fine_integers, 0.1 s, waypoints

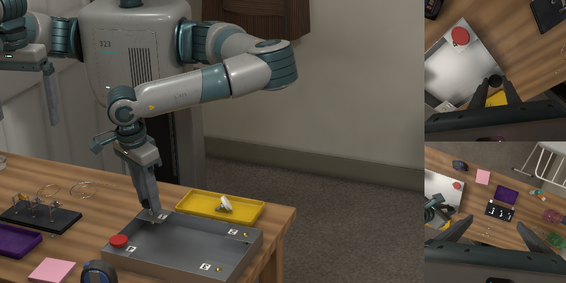R 602 -52 292, 0 0 -100, 0 -100 0, 128. L 558 203 75, -14 8 -99, -61 -79 2, 39. Camera 1882 756 904, -86 -26 -43, -26 96 -5
60184,-5213,29240,31397,-27,-33,12800,55761,20288,7457,-29331,9956,2455,3883

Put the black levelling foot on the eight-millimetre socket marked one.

60200,-5306,29253,31404,-31,-16,12800,55715,20180,7597,-28524,11836,2419,3495
